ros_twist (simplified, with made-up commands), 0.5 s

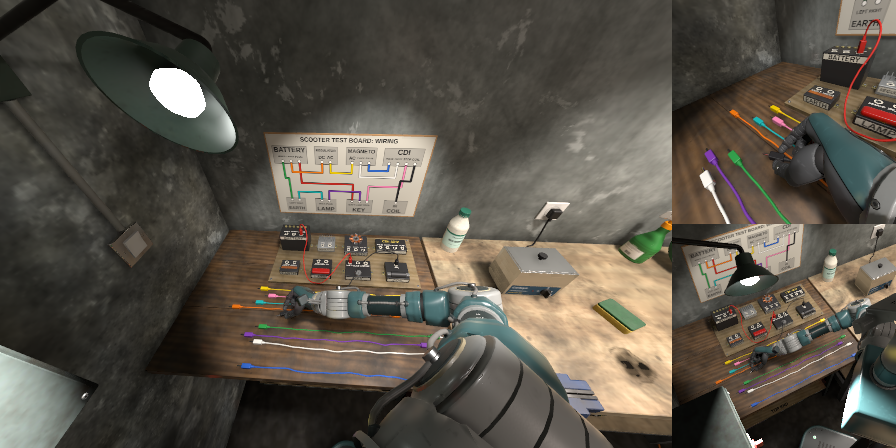R 503 -162 14, 22 63 -74, 95 -31 1, 4, tips 16 33 124, 16 60 125, 6 44 74, -10 40 66, -22 39 59. Base. Camera 117 -58 718, 58 -47 -66, -63 -77 0

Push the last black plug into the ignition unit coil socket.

twist: {linear: {x: 0.000, y: 0.001, z: 0.003}, angular: {x: 0.00, y: 0.00, z: 0.00}}
gripper: {position: 0.004}
thumb: {thumb_x: 0.000, thumb_y: 0.000, thumb_z: 0.000}
index: {index_x: -0.002, index_y: 0.003, index_z: 0.001}
middle: {middle_x: 0.000, middle_y: 0.000, middle_z: 0.000}
ring: {ring_x: 0.000, ring_y: 0.000, ring_z: 0.000}
little: {little_x: 0.000, little_y: 0.000, little_z: 0.000}
cmd_vel: {linear: {x: 0.000, y: 0.000}, angular: {z: 0.000}}
